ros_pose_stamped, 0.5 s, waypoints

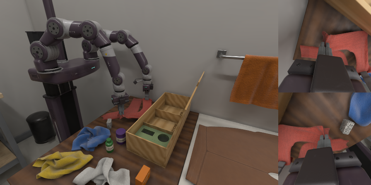R 451 -93 76, 1 0 -100, -71 -70 -1, 4. L 546 157 76, 2 0 -100, 14 -99 0, 4. Base. Camera 797 -722 532, -31 86 -41, 94 34 -1
right_pose: {position: {x: 0.4513, y: -0.0925, z: 0.0764}, orientation: {x: -0.923, y: 0.385, z: -0.006, w: 0.002}}
right_gripper: {position: 0.0036}
left_pose: {position: {x: 0.5465, y: 0.1570, z: 0.0756}, orientation: {x: 0.998, y: 0.069, z: 0.010, w: 0.001}}
left_gripper: {position: 0.0045}
base: {forward: 0.0000, left: 0.0000, turn_left: 0.000}

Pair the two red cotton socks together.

right_pose: {position: {x: 0.3982, y: -0.0747, z: 0.0793}, orientation: {x: -0.923, y: 0.385, z: -0.003, w: 0.000}}
right_gripper: {position: 0.0000}
left_pose: {position: {x: 0.4929, y: 0.1765, z: 0.0783}, orientation: {x: 0.998, y: 0.070, z: 0.006, w: -0.002}}
left_gripper: {position: 0.0000}
